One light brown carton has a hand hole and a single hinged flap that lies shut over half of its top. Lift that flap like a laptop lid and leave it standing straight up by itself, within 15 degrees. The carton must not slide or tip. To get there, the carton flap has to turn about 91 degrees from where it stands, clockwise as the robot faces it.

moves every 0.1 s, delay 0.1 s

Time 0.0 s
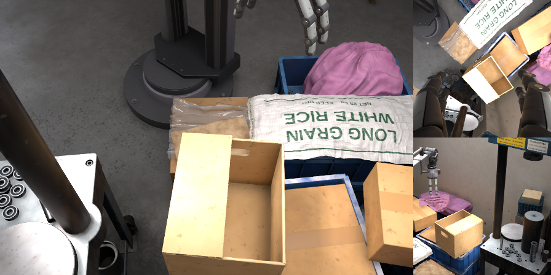C554 R526608386500600500576500435126t518426647i518574647m482574647r482426647e515546408

hold
R499500500500499501500t500506500i500494500m500494500r500506500
R498500500501498503500t500512500i500489500m500489500r500511500
R496500499502495506500t500511500i500489500m500489500r500511500
R493499498503492510500t500509499i500490499m500490499r500510499
R490497497505490513500t500506500i500489500m500489500r500511500
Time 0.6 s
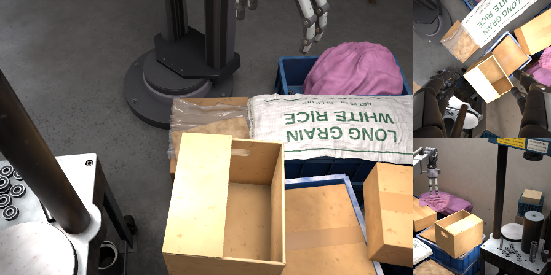C554 R525607386494600501579506439107t518438647i518562647m482562647r482438647e518546407

R489496496505489514500t500505500i500489500m500489500r500511500
R489494494505488514500t500505500i500488500m500488500r500512500
R489492493505488514500t500507500i500489500m500489500r500511500
R490491492505489515500t500508500i500489500m500489500r500511500
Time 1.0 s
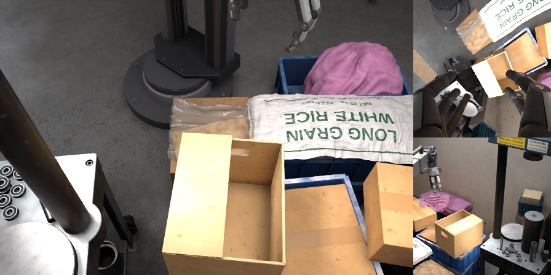C554 R520605384474596505584525453086t518446647i518548647m482548647r482452647e525546402

R490490491504489514500t500508500i500488500m500488500r500512500
R490488489504489514500t500509500i500490500m500490500r500510500
R491487488505489514500t500509500i500495500m500495500r500505500
R493485486505488515500t500509500i500497500m500497500r500503500
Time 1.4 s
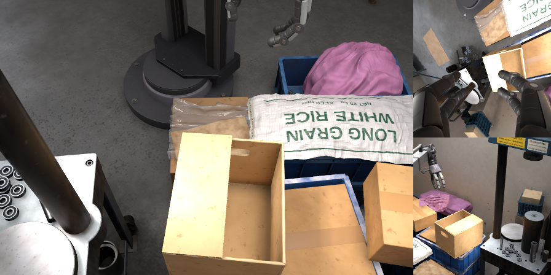C554 R515601380455589505584544468062t518457647i518535647m482535647r482465647e531546397

R493483486505488515500t500501500i500497500m500497500r500503500
R494482485504489515500t500508499i500485497m500485497r500515497
R495482483504489514500t500503500i500499500m500499500r500501500
R496481481505489514500t500505499i500497499m500497499r500503499
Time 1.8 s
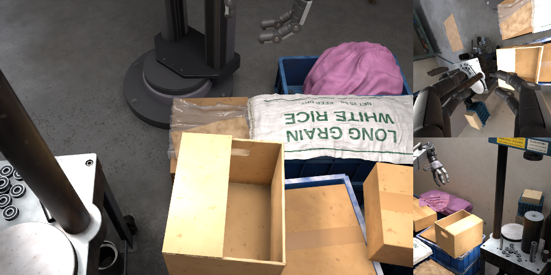C554 R512594374437578502577562485045t518465646i518526646m482526646r482474646e539546393

R497480481505489514500t500501500i500507501m500507501r500493501
R499483484504491511500
R500488489502493508500
R500493494501496504500
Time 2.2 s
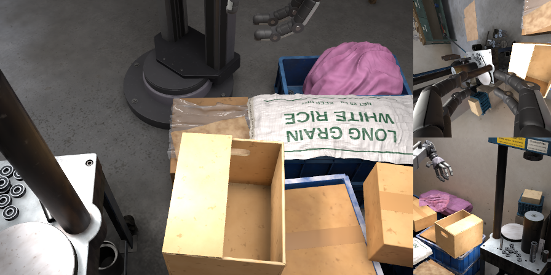C554 R511587366425566497566575499049t518467646i518532646m482532646r482468646e544546389

hold
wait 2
R500501500
R500504500e500504499
R500508500e500509499
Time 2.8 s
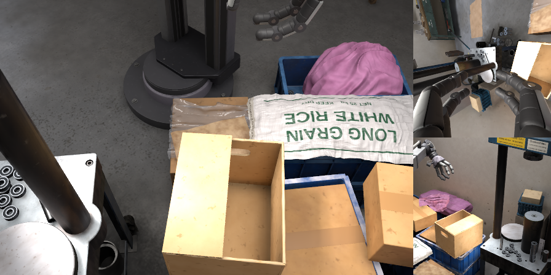C554 R511585365423564495564577501049t518467646i518533647m482533647r482467647e545546389

R500513500e500514499
R500517500e500517499
R500521500e500520499
R500524500e499522499
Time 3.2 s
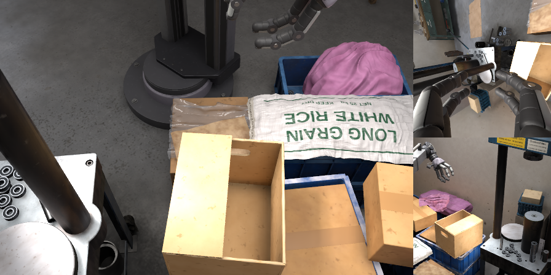C554 R511591365423564495564577501049t518467646i518533647m482533647r482467647e545553389

R500528500e498523499
R500529500e497523499
R500529500e498524499
R500528500e499524500
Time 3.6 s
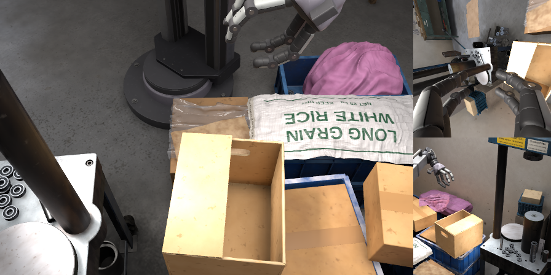C554 R511602365424565495565576501049t518467646i518533647m482533647r482467647e544563389

R500526500e500524500
R500525500e500523500
R500527500e500524500
R500527500e499523500
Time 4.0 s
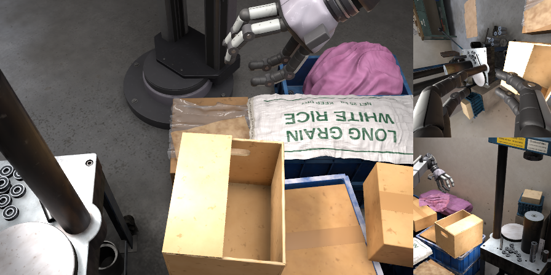C554 R511612365424565495565576501049t518467646i518533647m482533647r482467647e544573389

R500527500e499523500
R500527500e500524500
R500527500e500523500
R500525500e500523500
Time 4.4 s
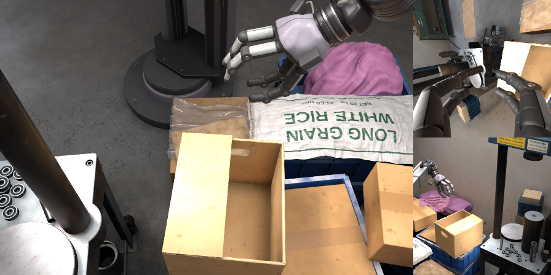C554 R511622365425565495565576501049t518467646i518533647m482533647r482467647e544583389

R500526500e500524500
R500526500e500523500
R500527500e500524500
R500528500e499523500
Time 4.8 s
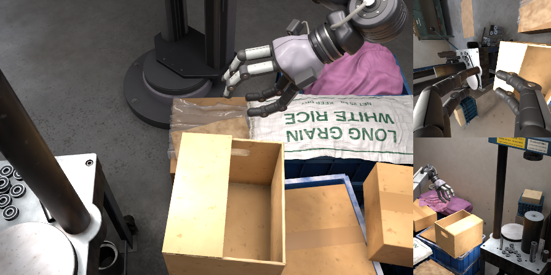C554 R511632365424565495565576501049t518467646i518533647m482533647r482467647e544593389

R500527500e500523500
R500526500e500524500
R500526500e500523500
R500527500e500523500
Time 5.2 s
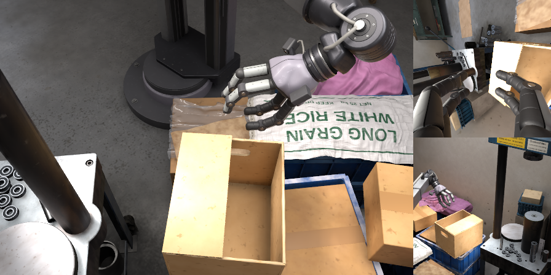C554 R511642365424565495565576501049t518467646i518533647m482533647r482467647e544603389

R500526500e500523500
R500526500e500523500
R500526500e500524500
R500526500e500523500
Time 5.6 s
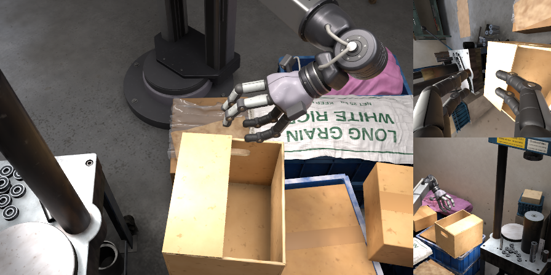C554 R511652365424565495565576501049t518467646i518533647m482533647r482467647e544613389

R500525500e501523500
R500523500e501523500
R500519500e503522500
R500515500e502517500
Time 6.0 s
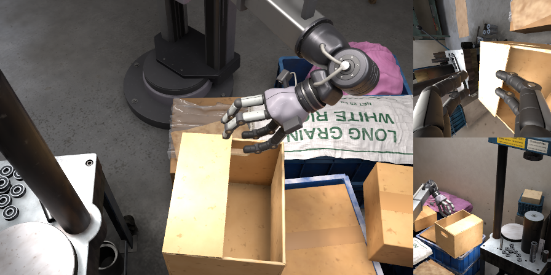C554 R511661365424565495565576501049t518467646i518533647m482533647r482467647e545623389

R500510500e501511499
R500505500e501506499
Re501502499
hold
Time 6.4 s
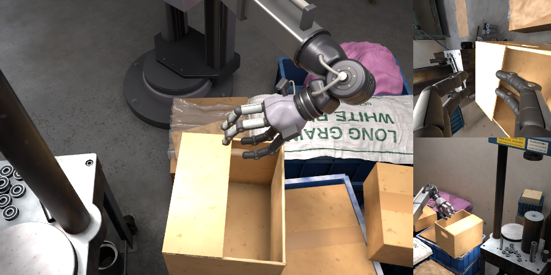C554 R511665365423564495564577501049t518467646i518533647m482533647r482467647e545626389

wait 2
R500503500e501503499
R500509500e501509499
R500518500e500517499
R500525500e499522499
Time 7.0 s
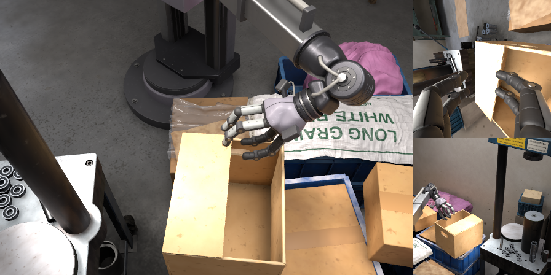C554 R511667365423564495564577501049t518467646i518533647m482533647r482467647e545629389

R500529500e498525499
R500530500e498524499
R500526500e500523500
R500520500e503523500
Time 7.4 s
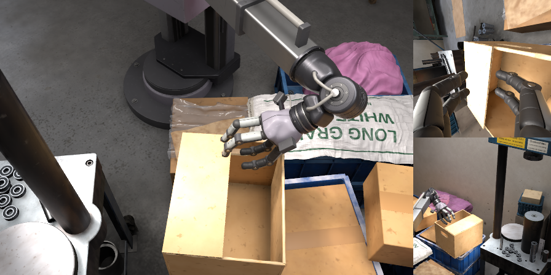C554 R511678365424565495565576501049t518467646i518533647m482533647r482467647e544639389

R500511500e503515499
R500503500e501505499
hold
hold
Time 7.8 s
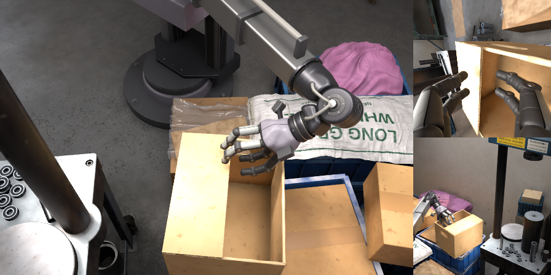C554 R511682365423564495564577501049t518467646i518533647m482533647r482467647e545643389

hold
R496500501499500500500
R492501503497499500500
R484501506495498499500
R478502509492497498500
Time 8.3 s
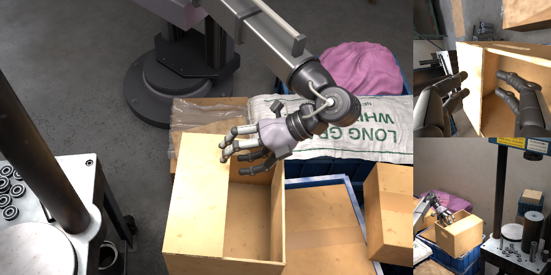C554 R508682366423564493564577499049t518467646i518533647m482533647r482467647e541643392

R476500510489497498500
R479497509486497498500
R485494507483497499500
R492492506482496499500
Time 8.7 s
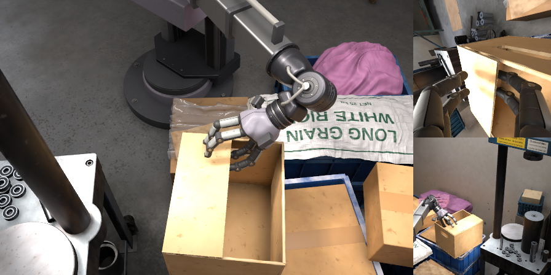C554 R499682369426564479567574489049t518467646i518533647m482533647r482467647e532642405

R496493504482495498500
R497494503482494496500
R496495502482493494500
R495495502483492493500
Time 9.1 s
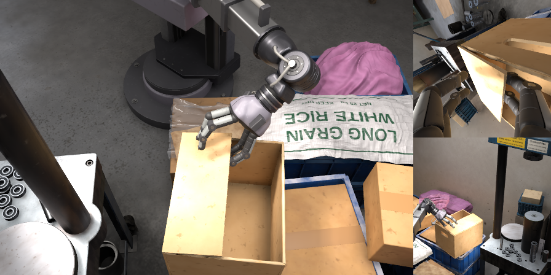C554 R498679370431559458571566476049t518467646i518533647m482533647r482467647e526642418

R494494501484492493500
R494494501484493492500
R493493500484493490500
R493493500485493489500
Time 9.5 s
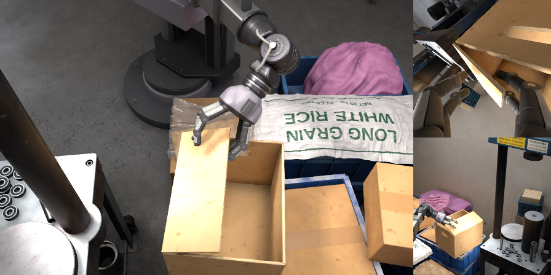C554 R496676370443555439581551471049t518467646i518533647m482533647r482467647e517643430

R492493500486494488500
R492493500487495487500
R492493500488495486500
R492493500488496485500
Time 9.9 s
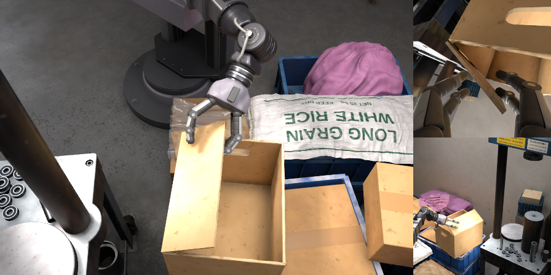C554 R493674369456550426589533469049t518467646i518533647m482533647r482467647e508643437

R491494500489497484500
R491494500490498483500
R491494500491500483500
R491494501491502483500
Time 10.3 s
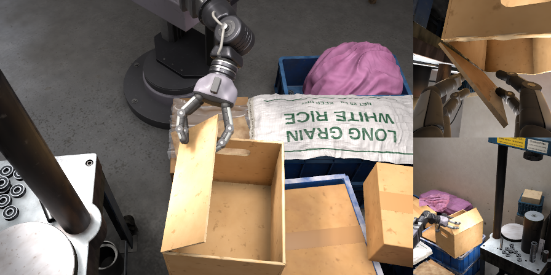C554 R490671369472546416595504470049t518467646i518533647m482533647r482467647e496643444

R491494501492504483500
R491495501493506483500
R491495501493509484500
R490495502493511485500
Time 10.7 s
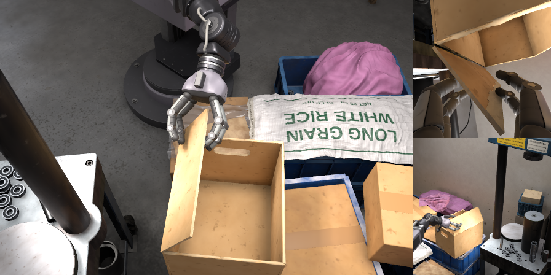C554 R486669369477542412591478465049t518467646i518533647m482533647r482467647e491643446

R490496502494512486500
R490497501494512486500
R491497500495511487500
R490498501495510488500
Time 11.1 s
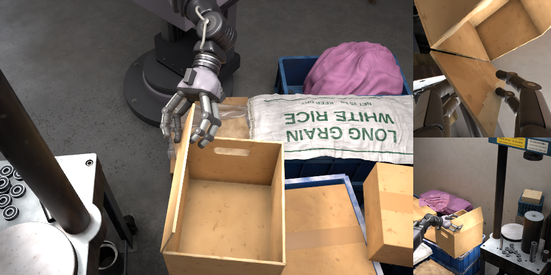C554 R482667370471540413578457454049t518467646i518533647m482533647r482467647e491643446

R491499501496508490500
R494501500497505492500
R497501500498503495500
R498500500
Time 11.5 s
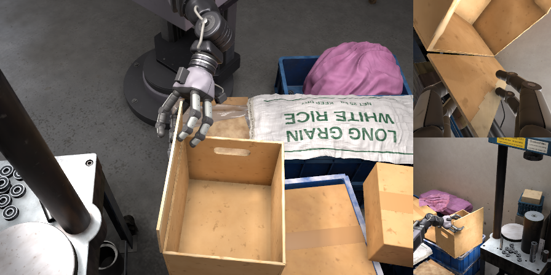C554 R479667370468540414566445449049t518467646i518533647m482533647r482467647e489642446

hold
hold
hold
R500496501498501503500t500494500i500506500m500505500r500494500
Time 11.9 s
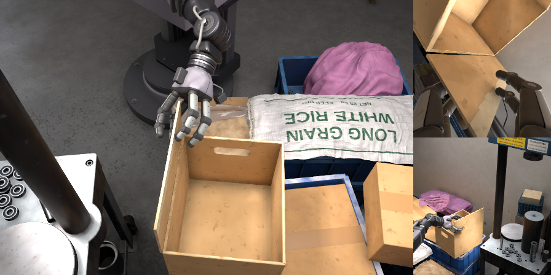C554 R479667370468540414565444449050t518467646i518533647m482533647r482467647e489642446

R500491502497502506500t500489500i500512500m500511500r500488500
R500485504496504511500t500484500i500516500m500516500r500484500
R500478505495506515500t500483500i500518500m500518500r500482500
R500472507493508517500t500483500i500518500m500518500r500482500
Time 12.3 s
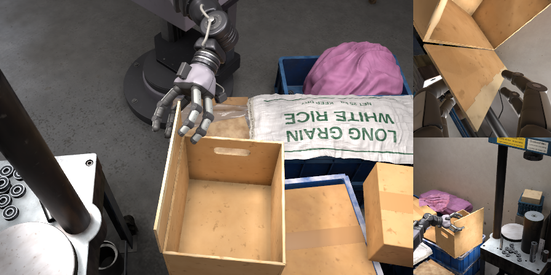C554 R478661371458530414570451449083t518450647i518549647m482549647r482451647e494643447

R499470509492509516500t500484501i500518500m500518500r500482500
R497469512492509516500t500482500i500518500m500518500r500483500
R496468515492509516500t500490500i500513499m500513499r500487499
R494466518492510517500t500493499
